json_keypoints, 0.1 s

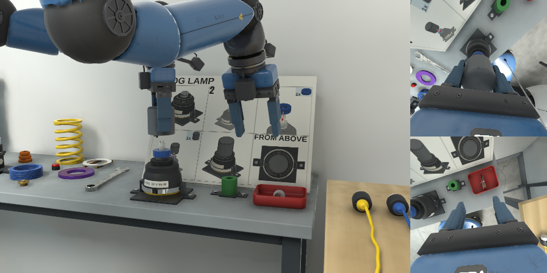R 567 -216 928, 32 0 -95, 21 -98 7, 63. L 527 2 924, 0 0 -100, -62 -79 0, 59. Camera -117 -590 1045, 79 58 -17, 59 -81 0
{"right": {"points": [528.2, -216.1, 1041.3, 557.9, -175.7, 924.6, 575.3, -256.7, 930.6]}, "left": {"points": [526.5, 2.1, 1043.9, 502.0, -28.8, 923.9, 551.0, 33.3, 923.9]}}

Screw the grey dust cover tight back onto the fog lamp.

{"right": {"points": [528.2, -215.8, 1041.5, 557.8, -175.4, 924.8, 575.4, -256.5, 930.8]}, "left": {"points": [526.1, 2.7, 1041.3, 504.8, -24.7, 921.3, 547.7, 29.8, 921.3]}}
